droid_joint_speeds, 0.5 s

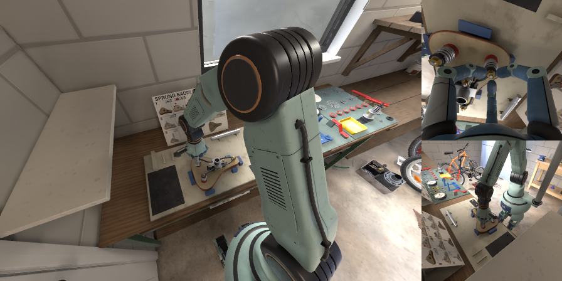R joints -14 23 114 -3 36 32, 416 106 106, -1 -1 -100, 97 -26 0, 20, tips 0 -18 133, 15 9 133, -16 9 132. Torso joints 283. Base. Head -22 51. Camera 43 182 709, 59 -23 -77, -37 -93 0

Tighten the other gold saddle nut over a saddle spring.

[0.00, 0.00, 0.00, 0.00, 0.00, 0.00, 0.96, 0.000, 0.012, -0.001, -0.014, -0.009, 0.000, 0.014, -0.009, 0.000, 0.000, 0.000, 0.000, 0.000, 0.00, 0.00]
